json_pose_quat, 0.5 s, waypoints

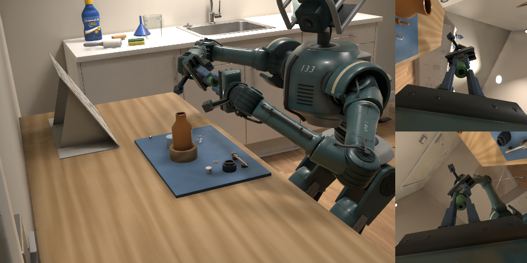R 416 1 235, -1 100 0, -51 -1 -86, 22. L 415 44 235, 2 -100 1, 1 1 100, 29. Base. Camera 914 1302 613, -30 -88 -36, -94 35 -6
{"right": {"position": [0.416, 0.001, 0.235], "rotation": [0.681, -0.683, 0.183, 0.190], "gripper": 0.022}, "left": {"position": [0.415, 0.044, 0.235], "rotation": [0.709, 0.705, 0.011, 0.002], "gripper": 0.029}, "base": [0.000, 0.000, 0.000]}

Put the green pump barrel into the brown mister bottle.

{"right": {"rotation": [0.680, -0.684, 0.183, 0.190], "gripper": 0.037}, "left": {"gripper": 0.025}}
